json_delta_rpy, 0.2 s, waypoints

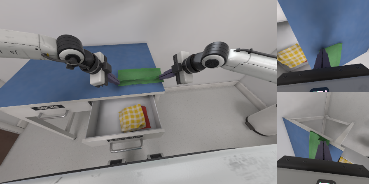R 519 -188 785, 52 34 -78, -83 0 -55, 2. L 511 63 785, 35 -32 -88, 93 1 37, 1. Base. Head -7 52. Camera 145 -9 1147, 62 -7 -78, -12 -99 0

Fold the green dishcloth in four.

{"right": {"position": {"x": -1.9, "y": -2.1, "z": -0.2}, "rotation": {"roll": 0.6, "pitch": -1.5, "yaw": 0.5}, "grip": 0.03}, "left": {"position": {"x": -0.7, "y": 1.6, "z": -0.1}, "rotation": {"roll": -1.3, "pitch": 0.2, "yaw": -0.4}, "grip": 0.03}, "base": {"forward": 0.1, "left": 0.0, "turn_left": 0.0}}
